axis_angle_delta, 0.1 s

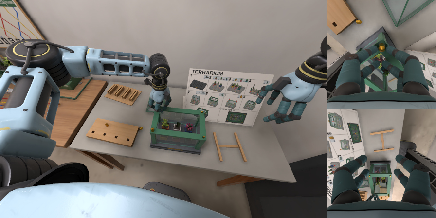R 441 -261 321, 0 0 -100, -99 -11 0, 60, tips 19 -38 131, 19 38 131, -19 38 131, -19 -38 131. L 461 123 182, 0 0 -100, 87 -49 0, 17, tips 19 17 130, 19 -16 132, -19 -11 128, -19 9 129. Base. Head 15 53. Camera 126 18 636, 58 15 -80, 26 -97 0

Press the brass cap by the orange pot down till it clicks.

right position: 0.0 0.0 0.0; gripper: 6.0; thumb: 0.0 0.0 0.0; index: 0.0 0.0 0.0; middle: 0.0 0.0 0.0; ring: 0.0 0.0 0.0
left position: -0.2 0.5 2.1; rotation: -0.05 0.26 -0.96 2.1; gripper: 2.5; thumb: 0.0 0.3 0.0; index: 0.0 -0.5 -0.1; middle: 0.0 -0.8 0.2; ring: 0.0 1.0 0.2
base: 0.0 0.0 0.0
